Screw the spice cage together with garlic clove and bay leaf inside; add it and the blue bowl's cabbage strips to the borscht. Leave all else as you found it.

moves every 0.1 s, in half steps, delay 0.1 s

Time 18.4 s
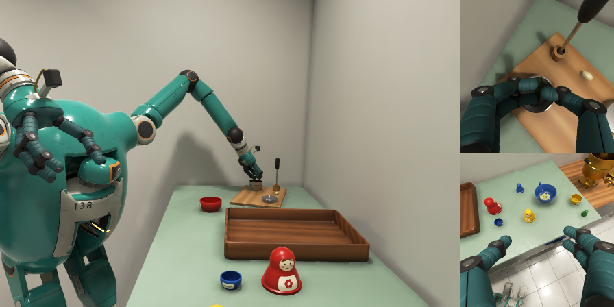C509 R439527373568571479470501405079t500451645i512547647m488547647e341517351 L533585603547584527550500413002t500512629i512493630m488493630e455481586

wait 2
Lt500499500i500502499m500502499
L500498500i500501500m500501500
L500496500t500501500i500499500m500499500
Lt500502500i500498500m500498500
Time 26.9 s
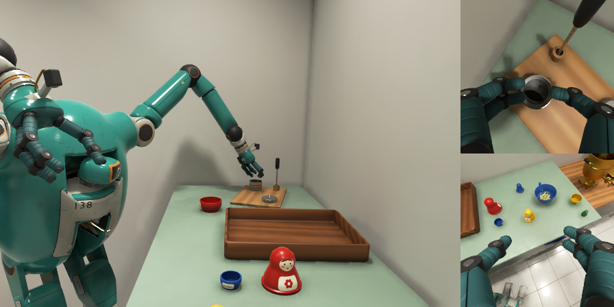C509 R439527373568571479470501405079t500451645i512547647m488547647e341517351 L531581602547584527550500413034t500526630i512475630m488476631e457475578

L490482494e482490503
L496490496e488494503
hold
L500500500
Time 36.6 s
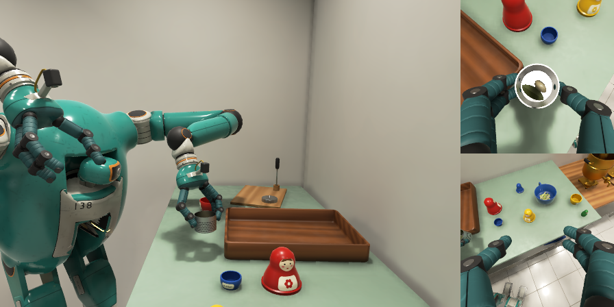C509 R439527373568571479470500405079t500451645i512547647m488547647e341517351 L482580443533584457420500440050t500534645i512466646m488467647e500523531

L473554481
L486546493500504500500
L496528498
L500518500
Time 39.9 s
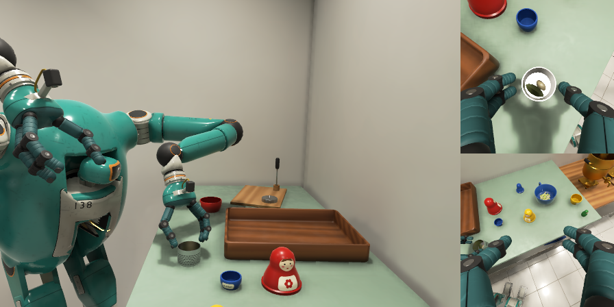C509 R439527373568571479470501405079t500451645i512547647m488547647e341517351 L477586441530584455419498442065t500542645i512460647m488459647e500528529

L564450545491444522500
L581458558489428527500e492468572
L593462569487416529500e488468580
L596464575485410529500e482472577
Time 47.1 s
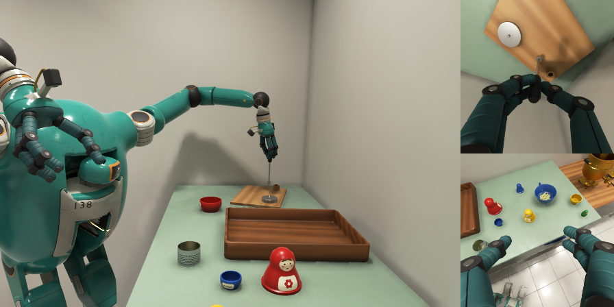C509 R439526373568571479470501405079t500451645i512547647m488547647e341516351 L540555581521597510457500590006t500512644i512489646m488488646e457495595

L478504461
L489504483
hold
Lm500515493
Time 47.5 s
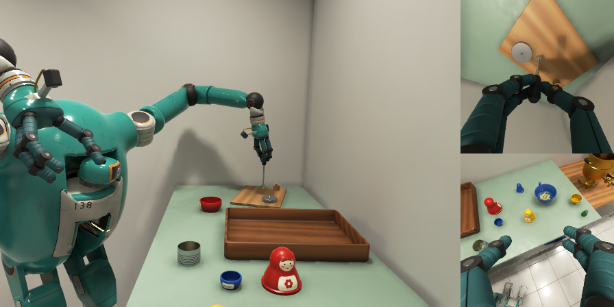C509 R439527373568571479470501405079t500451645i512547647m488547647e341517351 L535556571520597510457500590006t500512644i512489646m488488646e455495596

hold
L502502498t500490496i500507497m500511495
L506502492498500500500
L513502485496500502500
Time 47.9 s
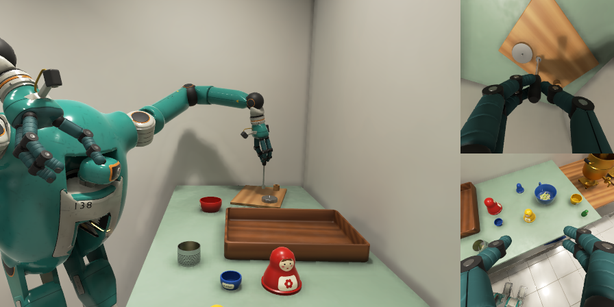C509 R439527373568571479470501405079t500451645i512547647m488547647e341517351 L535557571520598509457500590006t500512645i512489646m488488646e456495595

L519502471494500502500
L526506463492500502500
L526510467492500502500
L519512477494500502500
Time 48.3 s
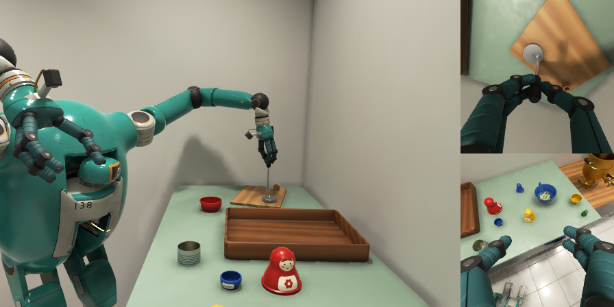C509 R439527373568571479470501405079t500451645i512548647m488547647e341517351 L540558564518598504457505590006t500512645i512489646m488488646e462498593

L509512486
L502510494
L500506500
hold
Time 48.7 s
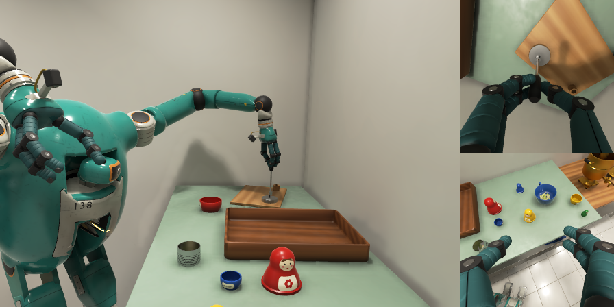C509 R439527373568571479470501405079t500451645i512547647m488547647e341517351 L541560562518598503457505590006t500512645i512489646m488488646e464499592

L500500500
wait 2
L500498500502500502500
hold
L500498500502500502500
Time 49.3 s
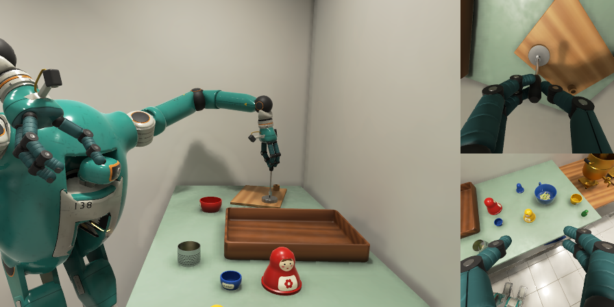C509 R439527373568571479470501405079t500451645i512547647m488547647e341517351 L541560562517598503457504590006t500512645i512489646m488488646e464499592

hold
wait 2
L498502500
L498506500
L500510500
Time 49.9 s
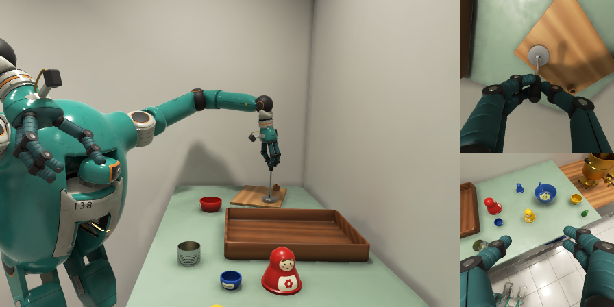C509 R439527373568571479470501405079t500451645i512547647m488547647e341517351 L541560562516599504457504590006t500512645i512489646m488488646e464499592

L500510500
L500508500
L500504500
L500504500500508500500
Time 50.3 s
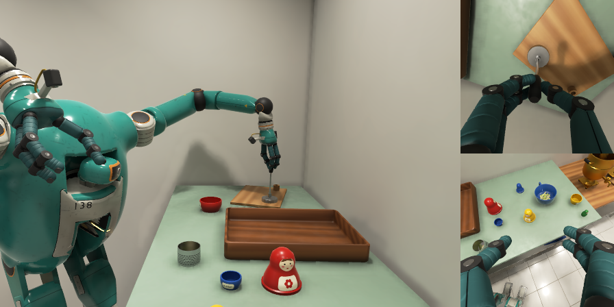C509 R439527373568571479470501405079t500451645i512547647m488547647e341517351 L541562562516599504457504590006t500512645i512489646m488488646e465500592

L500504500500522500500
L500506502500532500500
L502506502500534500500t500488494i500508497m500512494
L502504502500534502500t500486493i500509497m500513494
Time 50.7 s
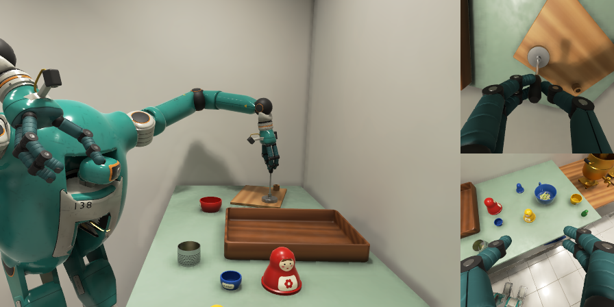C509 R439527373568571479470501405079t500451645i512547647m488547647e341517351 L541562562517598502470504595006t500512645i512489646m488489646e464499592

L502504502500534502500t500484492i500511496m500515493
L502504500500536500500
L502504500500536500500t500485493
L502504502500534500500
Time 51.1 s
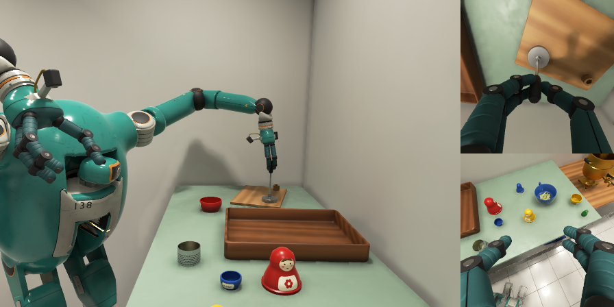C509 R439527373568571479470501405079t500451645i512547647m488547647e341517351 L541562562517599497499503600005t500512644i512489646m488489646e463499592

L500504500500534500500
L500504500500534500500
L502504500500536500500
L502504500500536500500
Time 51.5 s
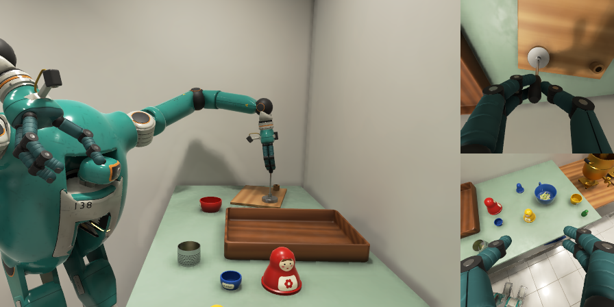C509 R439527373568571479470501405079t500451645i512547647m488547647e341517351 L542562562515599493524503597005t500512644i512490646m488489646e463499592

L500504500500536500500
L502504500500534500500
L502504500500534502500
L500504500500528502500
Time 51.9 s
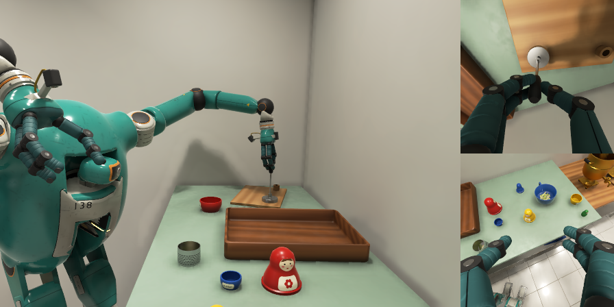C509 R439527373568571479470501405079t500451645i512547647m488547647e341517351 L542562563513599489548503587005t500512644i512490646m488489646e464499592

L500504500500514500500
hold
hold
L500496498
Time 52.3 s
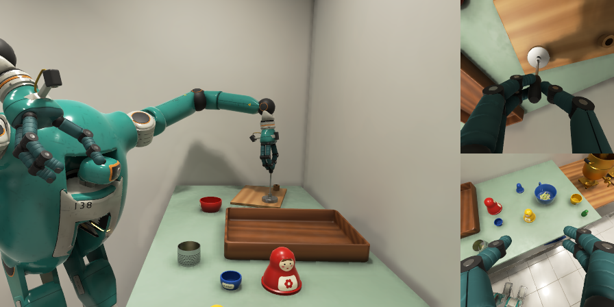C509 R439527373568571479470501405079t500451645i512548647m488547647e341517351 L542562563512599488557503582005t500512644i512490646m488489646e464500592

L500484498
L502460500t500487494i500509496m500513494
L500440502t500490496i500506498m500511496
L500442500
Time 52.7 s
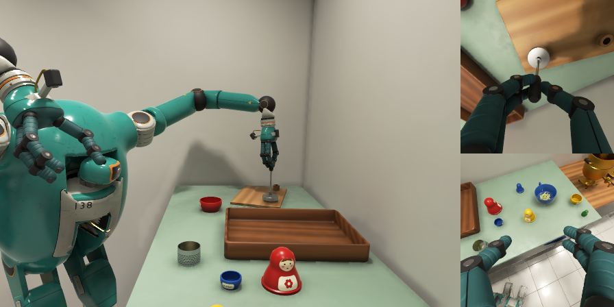C509 R440527373568571479470501405079t500451645i512547647m488547647e341517351 L542557562512599488557503582006t500512644i512490646m488489646e464499592

L500456500t500489495i500507497m500511495
L502478500t500487494i500509496m500513494
L500492500t500485493i500510496m500514494
Lt500484492i500511495m500515493
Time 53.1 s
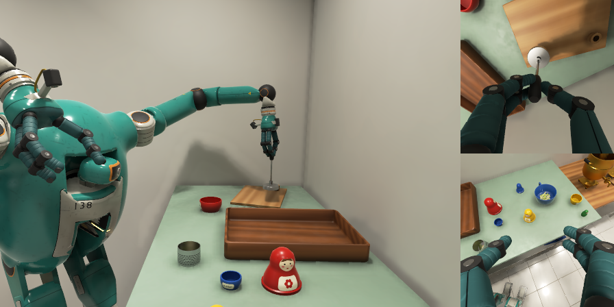C509 R439527373568571479470501405079t500451645i512547647m488547647e341517351 L542549562512599488556503582006t500512644i512490646m488489646e464499592

hold
hold
hold
hold
B501497503
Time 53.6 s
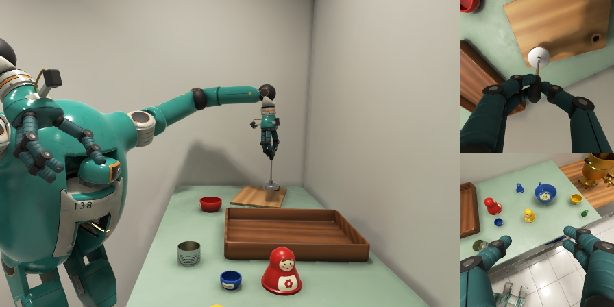C509 R439527373568571479470501405079t500451645i512547647m488547647e341517351 L542549562512599488557503582005t500512644i512490646m488489646e464499592

B502493509
B503488515
B505483521
B507478526
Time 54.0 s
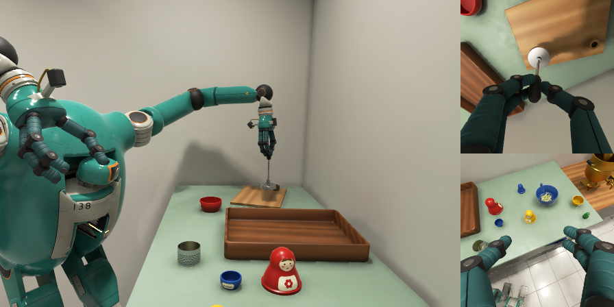C509 R443527372568571482474500403079t500451645i512547647m488547647e346517345 L537549565512599488553504585005t500512644i512490646m488489646e458499590

B508474531
B509470535
B510468539
B511466542
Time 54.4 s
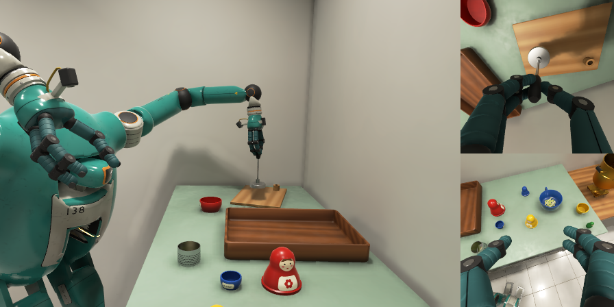C509 R450527367570571488483500402079t500451645i512548647m488547647e354517334 L527549568513599489545504589005t500512644i512490646m488489646e448499587

B511465543
B511464544
B511465544
B511465542
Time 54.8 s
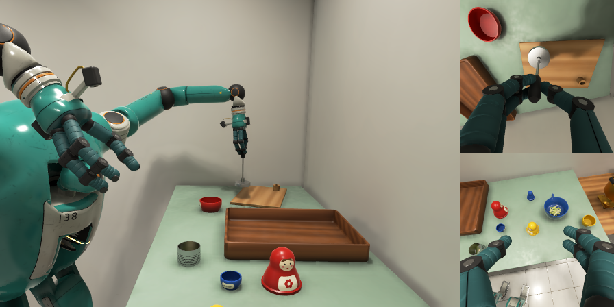C509 R463527362571571499498501400079t500451645i512548647m488548647e375517313 L509549572515599491531504595005t500512644i512490646m488489646e426499578

B511467540
B510469538
B509472535
B508476530
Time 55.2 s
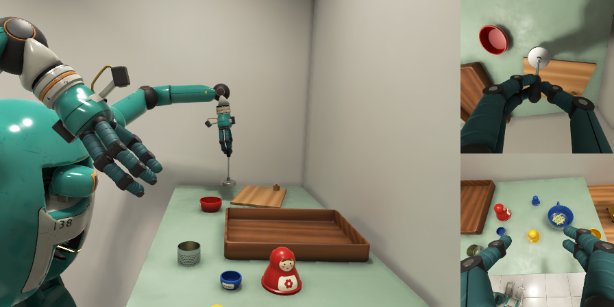C509 R474527359570571507509501400079t500451645i512548647m488548647e392517300 L495549573516599493520503598005t500512644i512490646m488489646e412499570

B506479525
B504484520
B503489513
B502494507
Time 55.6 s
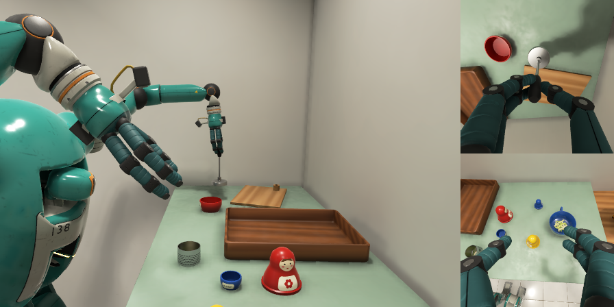C509 R480527358570571511515501401079t500451645i512548647m488548647e401517295 L488549573516599494514503599005t500512644i512490646m488489646e406499565

L501502503
hold
hold
hold
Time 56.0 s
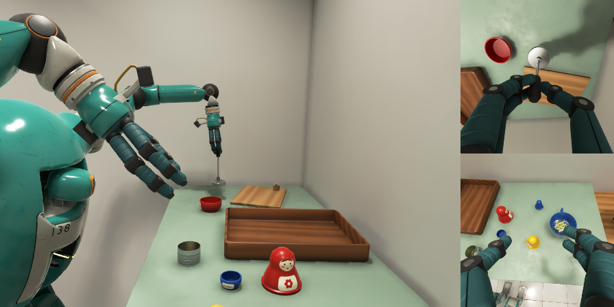C509 R480527358570571512516501401079t500451645i512548647m488548647e403517294 L487549573516599494514504599005t500512644i512490646m488489646e405499564

hold
hold
hold
R515500506500494500500 L499500486
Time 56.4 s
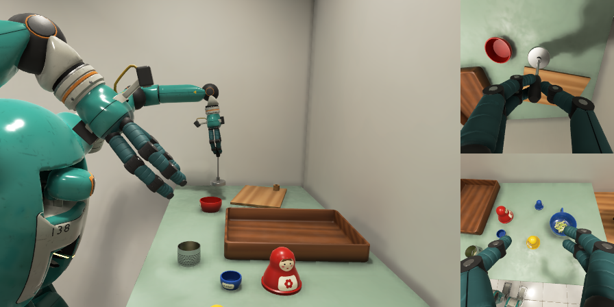C509 R480527358570571512516501401079t500451645i512548647m488548647e402517294 L487549573516599494514503599005t500512644i512490646m488489646e405499564

R531502515499488502500 L497500469500502500500
R547510531499478502500 L499498444500506500500
R555522549500468500500 L499498421500508500500
R549540567500460500500 L497498400500508500500
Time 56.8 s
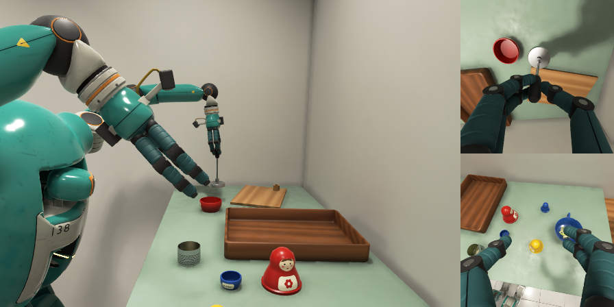C509 R488528363567571520528500404079t500451645i512548647m488548647e410520296 L487549564516599494516503599005t500512644i512490646m488489646e404498564

R536556582500452500500 L494498384498508499500
R519568593502448497500 L494498377498510499500
R502574595503448495500 L494500377499512502500
R490574595504448493500 L494500380499512502500
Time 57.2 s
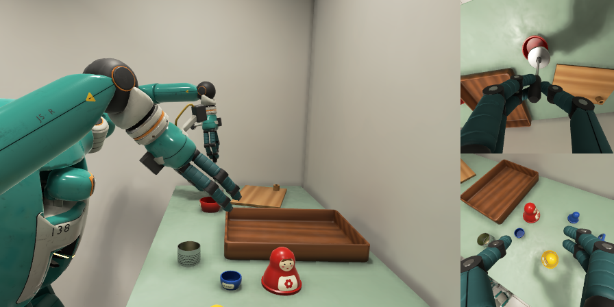C509 R494541383556571543561500421079t500451645i512548647m488548647e422532302 L486549539516599493523503597005t500512644i512490646m488489646e405498564

R482570593506448490500 L495498378498510499500
R475566589507448488500 L495498378498510499500
R465562586510448487500 L495500378499510502500e577524481
R457556581511450485500 L494502380499510502500
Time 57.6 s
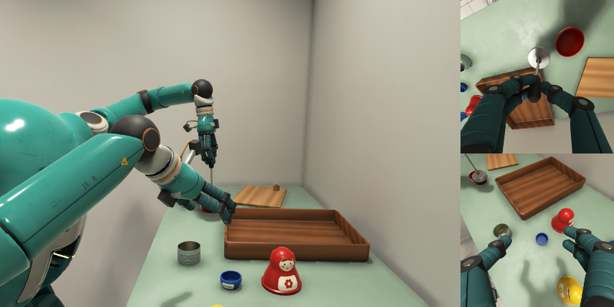C509 R489556404539565565587496451079t500451645i512548647m488548647e427547309 L484549512515599492531503595005t500512644i512490646m488489646e416503563

R446554575512454484500 L495504378500512500500
R444554563511460485500 L494506380498510499500
R447558548511468488500 L494506377498510499500
R460558530508478491500 L494508377500510500500
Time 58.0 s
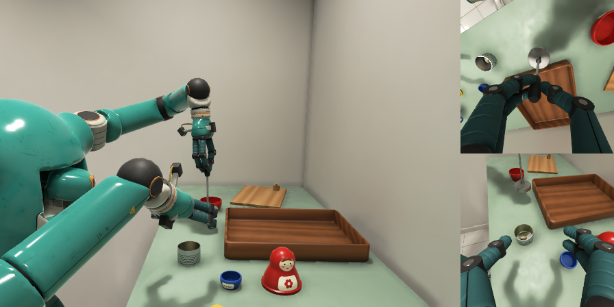C509 R477568420522556580597489481079t500451645i512548647m488548647e426560314 L483550485514599491538503593005t500512644i512490646m488489646e436508555

R476556514505488496500 L495510382499510502500
R487544507 L495508394497510501500
R495530502 L495506412498508499500
R500516500 L497504436500506500500
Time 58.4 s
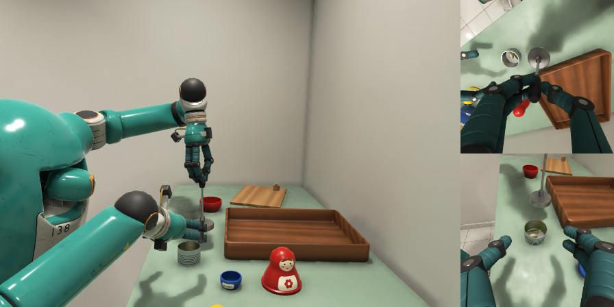C509 R472579423517553583598486488079t500451645i512548647m488548647e420570316 L482552458513599490545503589005t500512644i512490646m488489646e458513534

R500506500 L498504460500504500500
L499502481
Lt500485493
hold
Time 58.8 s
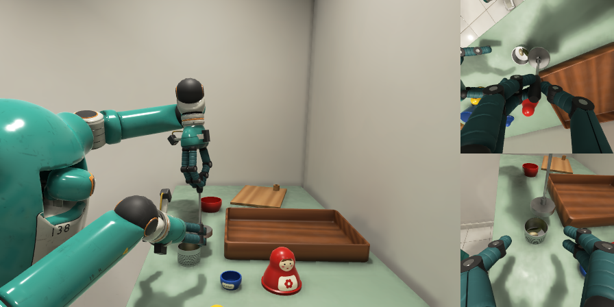C509 R472580423517553583598486488079t500451645i512548647m488548647e420570316 L482553453513599490547503588005t500512644i512490646m488489646e461514529

hold
hold
R502504505
R500512512
R502522522
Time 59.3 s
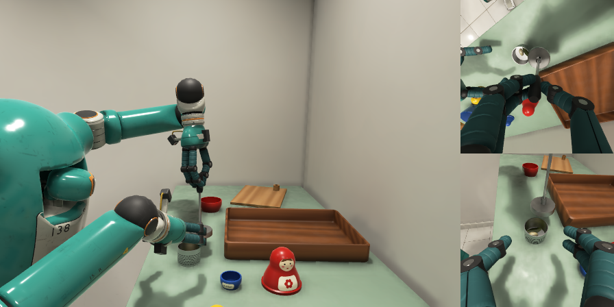C509 R473580423517553583598486488079t500451645i512548647m488548647e420570316 L482553453513599489547503588005t500512644i512490646m488489646e461514530

R502532529
R503538536
R502540538
R504538534
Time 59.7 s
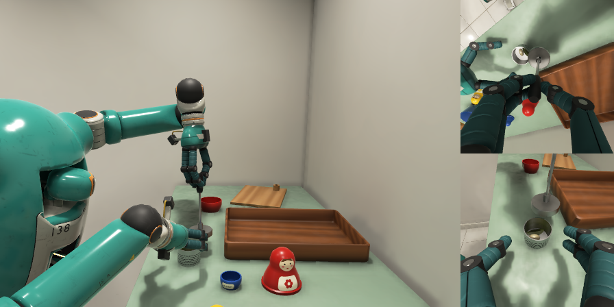C509 R473588430517553583598487488079t500451645i512548647m488548647e422576322 L482553453513599489547503588005t500512644i512490646m488489646e461514530

R505536532
R506530526
R504522521
R502514513
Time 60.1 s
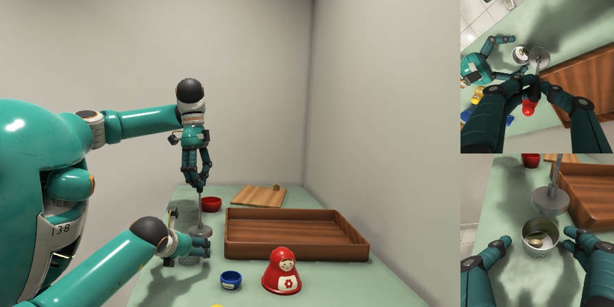C509 R474594436517553583598487488079t500451645i512548647m488548647e423579327 L482553453513599489547503588005t500512644i512490646m488489646e461514530

R501508507
R500506504
hold
R500500500
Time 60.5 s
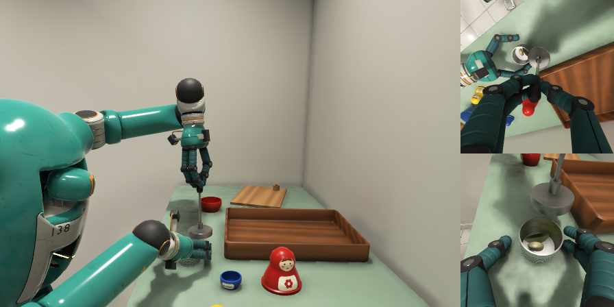C509 R474597439517553583598486488079t500451645i512548647m488548647e423581329 L482553453513599489547503588005t500512644i512490646m488489646e461514530

hold
Rt500510500m500490500
Rt500516500m500485501
Rt500515500m500481498
Rm500481497
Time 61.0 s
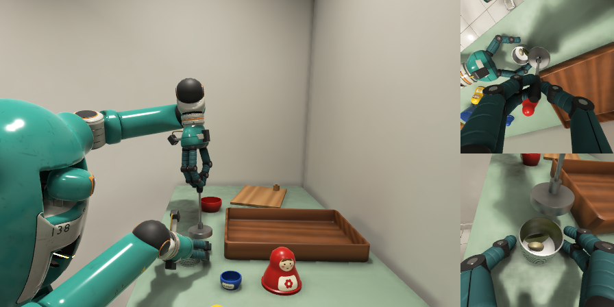C509 R474597439517553583598486488060t500464646i512548647m488535647e423581329 L482553453513599489547503588005t500512644i512490646m488489646e461514530

Rt500504500m500481496
Rt500508499m500481496
Rt500513498m500482495
Rt500518497m500482495
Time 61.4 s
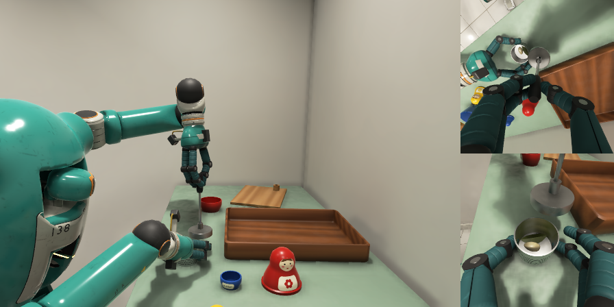C509 R474597439517553583598486488059t500463646i512548647m488531646e423581329 L482553453513599489547503588005t500512644i512490646m488489646e461514530

Rt500522495
Rt500525494
Rt500526493m500480495
hold
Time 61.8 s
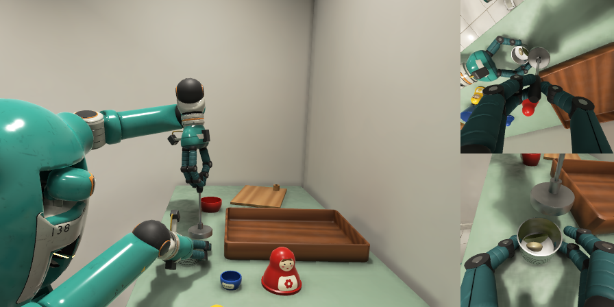C509 R474597439517553583598486488056t500468646i512548647m488535646e423581329 L482553453513599489547503588005t500512644i512490646m488489646e461514530

hold
hold
hold
hold
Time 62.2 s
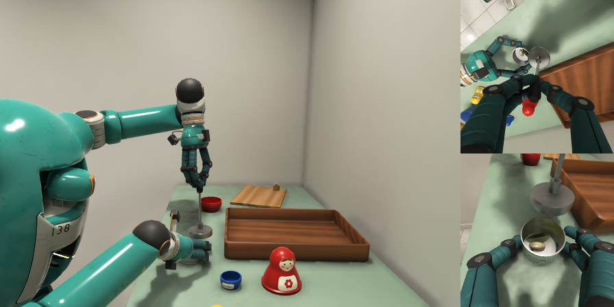C509 R474597439517553583598486488055t500471645i512548647m488538647e423581329 L482553453513599489547503588005t500512644i512490646m488489646e461514530

hold
hold
L497500494
L495500484
